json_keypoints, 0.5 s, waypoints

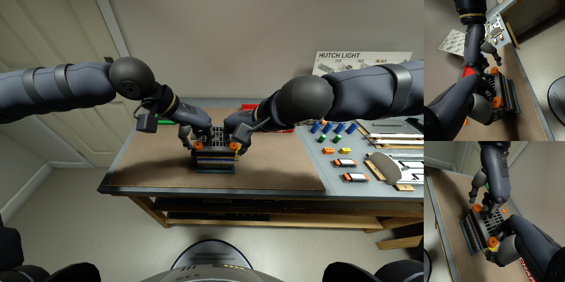R 393 -65 153, 1 0 -100, 82 58 0, 22, tips 15 21 124, 15 73 125, 6 43 74, -10 40 66, -21 39 59. L 397 38 154, 0 0 -100, -26 97 0, 22, tips 15 -21 124, 15 -73 126, 6 -43 74, -10 -40 66, -21 -39 59. Base. Head 0 48. Camera 128 0 465, 67 0 -74, 0 -100 0
{"right": {"points": [392.3, -64.4, 272.8, 375.7, -77.1, 152.7, 410.2, -52.6, 152.8], "thumb": [15.4, 20.7, 124.0], "index": [15.0, 72.8, 125.1], "middle": [6.1, 43.3, 74.1], "ring": [-9.6, 40.2, 65.7], "little": [-21.4, 39.2, 59.2]}, "left": {"points": [396.9, 37.7, 273.8, 391.7, 58.4, 153.9, 402.4, 18.2, 153.7], "thumb": [14.6, -21.3, 124.3], "index": [15.2, -72.6, 125.7], "middle": [6.4, -43.0, 73.6], "ring": [-9.7, -40.4, 66.0], "little": [-21.5, -39.1, 59.5]}, "base": [0.0, 0.0, 0.000], "head": [-0.002, 0.837]}

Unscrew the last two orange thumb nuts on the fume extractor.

{"right": {"points": [394.2, -64.3, 272.9, 375.8, -56.2, 152.9, 412.2, -71.9, 152.8], "thumb": [15.3, 24.3, 124.0], "index": [15.0, 69.1, 125.1], "middle": [6.1, 43.4, 74.3], "ring": [-9.7, 39.4, 65.3], "little": [-20.8, 38.1, 57.8]}, "left": {"points": [399.0, 38.8, 273.1, 412.3, 53.4, 153.2, 385.3, 25.6, 153.0], "thumb": [14.7, -24.7, 124.3], "index": [15.2, -68.0, 125.7], "middle": [6.4, -43.1, 73.8], "ring": [-9.7, -40.6, 65.6], "little": [-21.0, -39.2, 58.7]}}
